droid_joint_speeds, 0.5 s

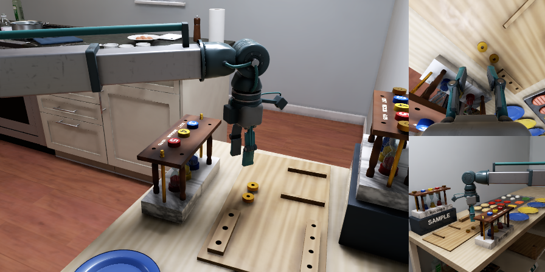R joints -34 92 179 179 0 -92 -17, 728 456 106, 0 0 -100, 77 -64 0, 41. Torso joints 692. Base. Camera 936 -220 488, -37 82 -43, 91 42 1

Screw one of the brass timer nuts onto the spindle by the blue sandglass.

[0.01, -0.10, 0.019, 0.019, 0.00, 0.10, -0.47, 0.57, 0.000, 0.000, 0.000, 0.000]
